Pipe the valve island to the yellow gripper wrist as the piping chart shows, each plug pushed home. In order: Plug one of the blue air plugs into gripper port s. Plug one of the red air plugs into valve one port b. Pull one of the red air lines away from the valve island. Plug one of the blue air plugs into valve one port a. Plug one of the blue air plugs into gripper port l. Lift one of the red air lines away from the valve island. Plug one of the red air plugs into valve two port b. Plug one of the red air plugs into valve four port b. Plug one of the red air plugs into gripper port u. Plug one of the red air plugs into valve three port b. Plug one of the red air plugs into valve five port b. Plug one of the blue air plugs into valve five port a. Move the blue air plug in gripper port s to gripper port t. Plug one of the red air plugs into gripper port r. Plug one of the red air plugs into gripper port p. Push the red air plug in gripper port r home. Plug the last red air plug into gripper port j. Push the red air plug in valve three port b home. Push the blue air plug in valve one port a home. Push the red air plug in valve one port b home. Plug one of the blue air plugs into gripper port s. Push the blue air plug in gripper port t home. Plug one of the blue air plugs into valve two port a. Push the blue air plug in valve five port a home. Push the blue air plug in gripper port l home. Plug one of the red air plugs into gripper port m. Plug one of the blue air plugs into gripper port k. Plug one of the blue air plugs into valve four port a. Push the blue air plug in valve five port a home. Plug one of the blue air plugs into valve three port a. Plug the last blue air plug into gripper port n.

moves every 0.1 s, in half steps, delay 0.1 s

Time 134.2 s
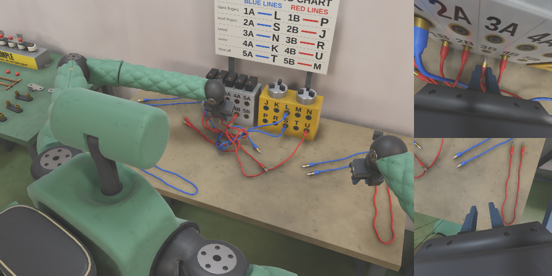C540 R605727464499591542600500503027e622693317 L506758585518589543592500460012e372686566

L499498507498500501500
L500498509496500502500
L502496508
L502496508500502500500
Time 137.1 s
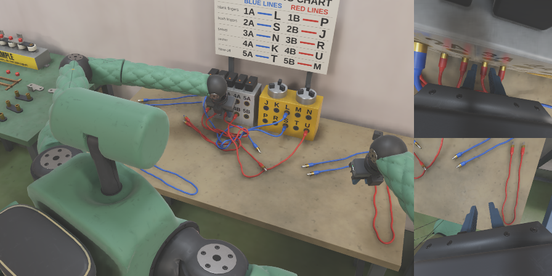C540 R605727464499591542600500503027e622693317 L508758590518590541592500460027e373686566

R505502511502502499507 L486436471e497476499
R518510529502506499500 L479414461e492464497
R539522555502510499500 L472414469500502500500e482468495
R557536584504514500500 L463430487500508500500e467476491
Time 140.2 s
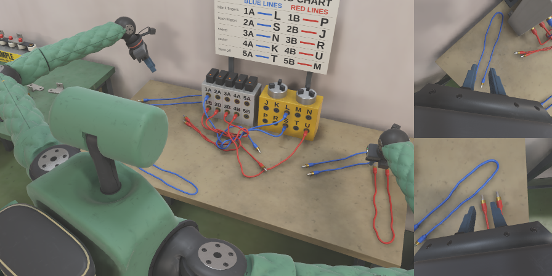C540 R640758513513587548597500474034e626710360 L433727634541591508520500402027e318682542

R504528505498504501500
R504530505
R503518501
R501514497 L500494496
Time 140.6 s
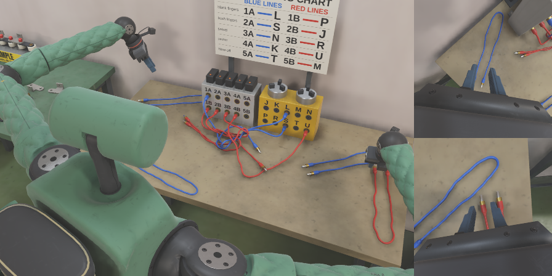C540 R641763514513587547596500473034e626712361 L433727635541591508520500402027e318682542

R499512498
R499514498
R500514500
R502510499
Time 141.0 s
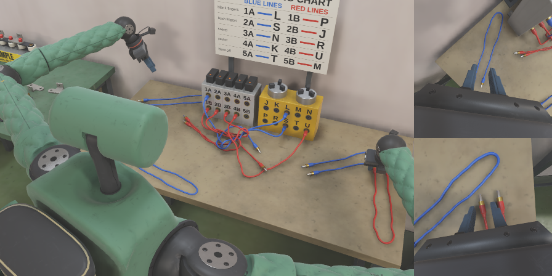C540 R641766514513587547596500473034e625714362 L433727634541591508520500402027e318682542

R501504497
hold
R498498496500500500466
hold
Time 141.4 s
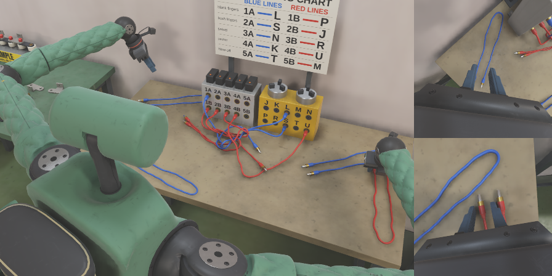C540 R641768514513587547596500473034e625714362 L433727634541591508520500402027e318682542

hold
hold
hold
hold
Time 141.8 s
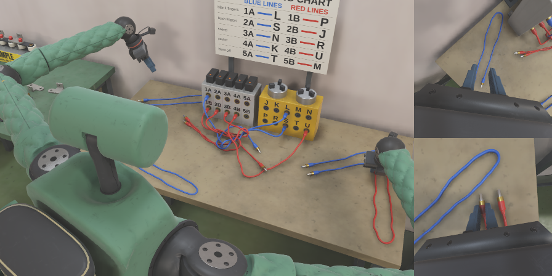C540 R641768514513587547596500473012e625714362 L433727634541591508520500402027e318682542

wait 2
R500472496
R494446492
R471432489e504476505
R441440488500502500500
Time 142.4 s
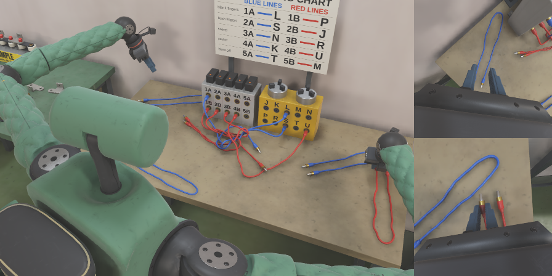C540 R638759513513587547596500473012e626711360 L433727634541591508520500402027e318682542

R411458489500504500500
R382478489500504500500
R370490492500504500500
R368494491500504500500e498506529
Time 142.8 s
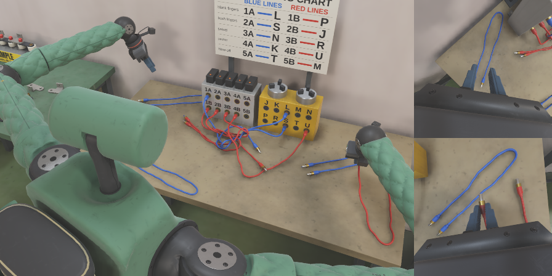C540 R616754512515587547595500470012e626710361 L433727634541591508520500402027e318682542

R367494490
R368492491498504501500
R370492492
R365494490501504502500
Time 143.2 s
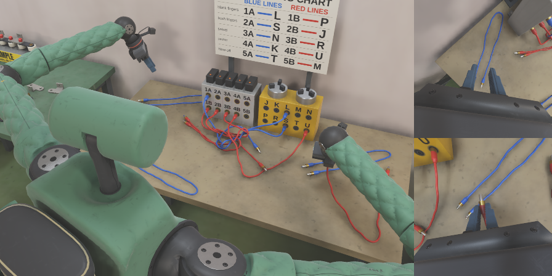C540 R588753510517587546594499467012e625712368 L433727634541591508520500402027e318682542

R367494490501504502500e490514564
R367492490500504500500
R370490492498504501500
R368494491498504501500
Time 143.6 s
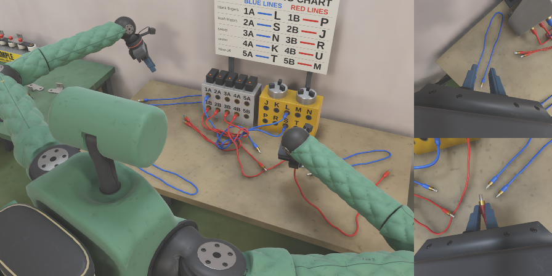C540 R560751508518587545593500464012e623715381 L433727634541591508520500402027e318682542

R370494491500504500500
R370492492500504500500e467518604
R382488507500504500500e463510610
R394484528
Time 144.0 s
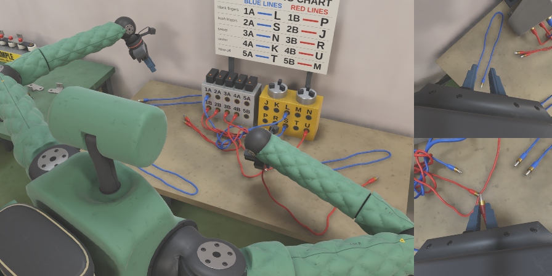C540 R534750508519587545592499461012e617718401 L433727634541591508520500402027e318682542

R426478564498502501500
R456468598
R480464618501502502500e454480599
R497464621e458476584
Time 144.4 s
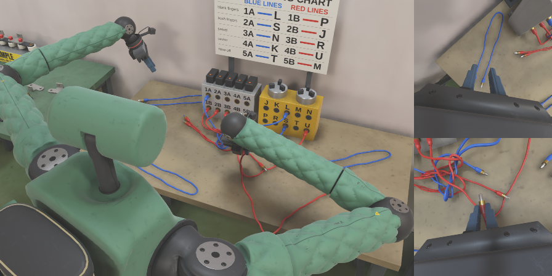C540 R522744530520588543591499460012e607717423 L433727635541591508520500402027e318682542

R505462624e456474580
R506460625
R507464623
R506464621
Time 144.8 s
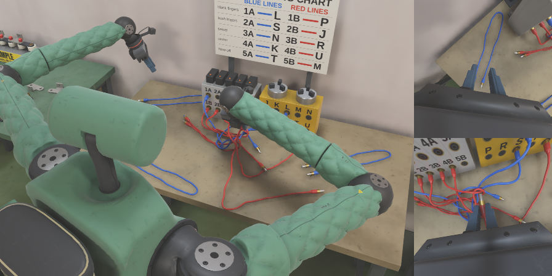C540 R523738553519588543591500460012e598711439 L433727634541591508520500402027e318682542

R506474606e451478565
R505490582
R507522552
R509554529
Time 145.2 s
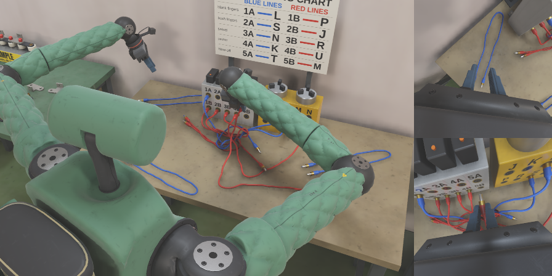C540 R523737572519588543591500460012e590708449 L433727634541591508520500402027e318682542

R509574515
R509574509
R506568508e485534505
R506554508
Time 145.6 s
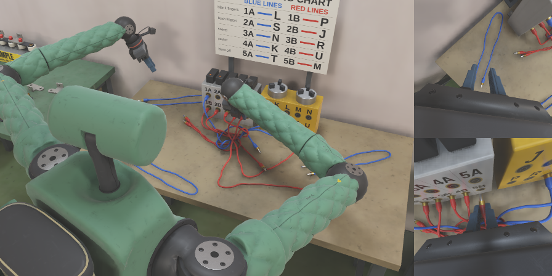C540 R525753575519588544592500460012e588716449 L433727634541591508520500402027e318682542

R504530505
R503516501
hold
R499498498
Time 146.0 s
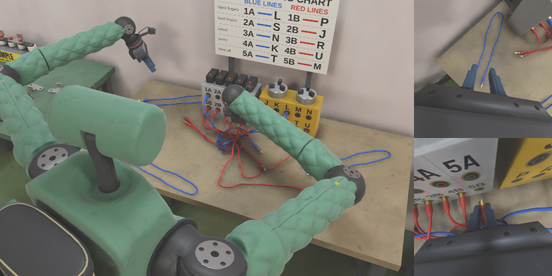C540 R525758576519588544592500460012e587718449 L433727634541591508520500402027e318682542

hold
hold
hold
hold
hold
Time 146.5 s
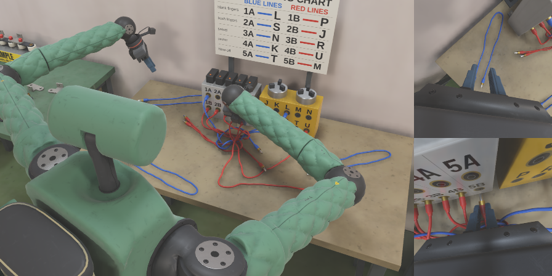C540 R525757576519588544592500460012e587718449 L433727634541591508520500402027e318682542

hold
hold
hold
R503496501
R504496505
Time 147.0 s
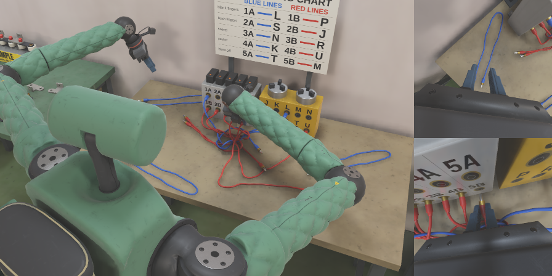C540 R525757576519588544592500460012e587718449 L433727634541591508520500402027e318682542

R504496509
R504498509
R504498509
R503496507
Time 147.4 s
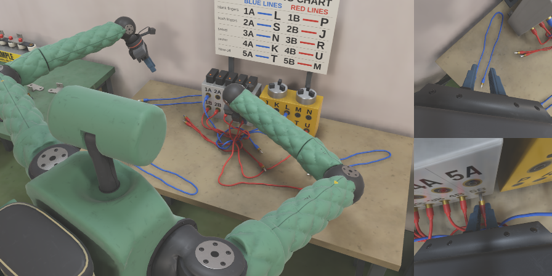C540 R526757579519588544592500460012e587718450 L433727634541591508520500402027e318682542

R505496506
R505496506
R504496509
R505498511
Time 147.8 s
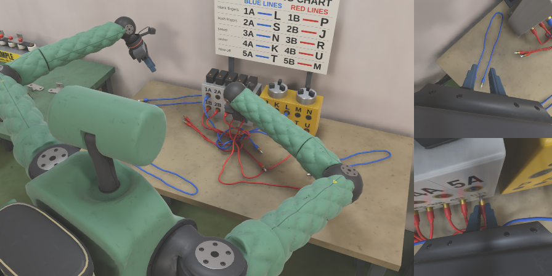C540 R527757580519588543592500460012e586718451 L433727634541591508520500402027e318682542

R505498511
R506496508
R508498512
R509498514
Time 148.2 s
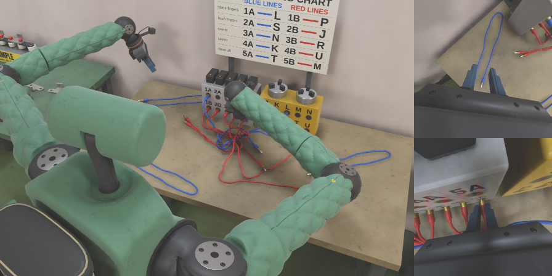C540 R528757582519588543592500460012e585718452 L433727634541591508520500402027e318682542

hold
hold
hold
R503498501
R500498496
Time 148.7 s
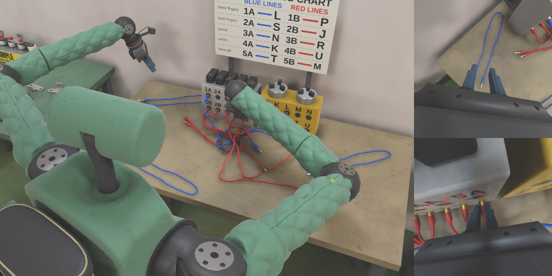C540 R528757582519588543592500460012e585718452 L433727634541591508520500402027e318682542

R499496494
hold
hold
R498496496500498500515
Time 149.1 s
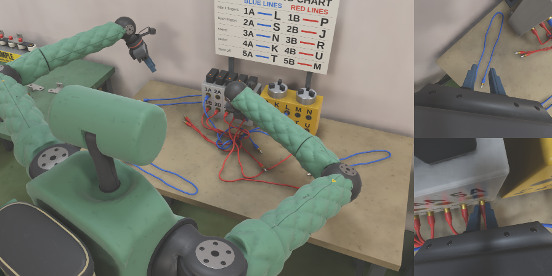C540 R528757582519588544592500460012e585718451 L433727635541591508520500402027e318682542

hold
R498496496500500500500
hold
R500494496 L505498496500502500500
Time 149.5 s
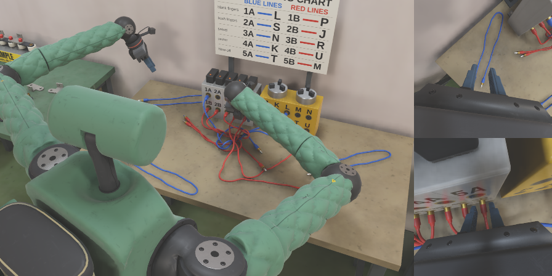C540 R527757582519588544592500460027e585718451 L433727634541591508520500402027e318682542

R498476486e498490505 L519500480500508500500
R492452473e505478502 L541502461500514500500
R484426461e509470500 L570504436501520502500
R482412453e511466499 L590506420501526502500
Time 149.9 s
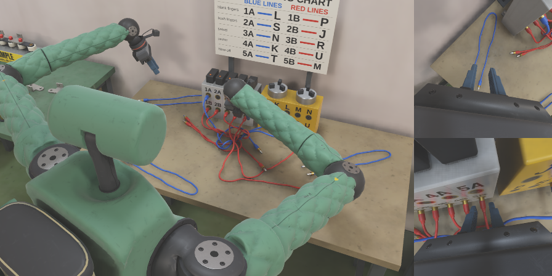C540 R526749578519588544592500460027e588713450 L441728628541591505512500401027e320682544

R496418444500498500500 L604510407499532503500e557498537
R518442434498496501500 L604512407500532504500e565496540
R544460415498492501500 L612514401500534504500e573496543
R568478400498490501500 L608512405501534502500e572500539
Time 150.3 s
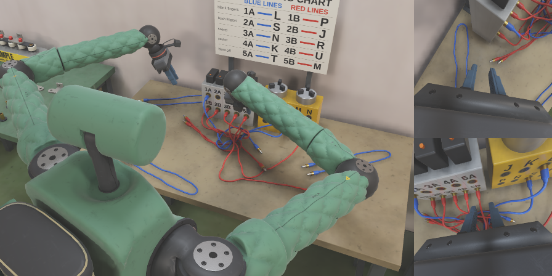C540 R531736562518588545593500464027e597708442 L466732606538592494485500401027e330681550

R581486391498488501500 L609510402501534502500e579500540
R580490389496488502500 L607510403501534502500e586504541
R580488392496488502500 L605510404501534502500e592502541
R580488392498486501500 L605514404499534503500e605502541
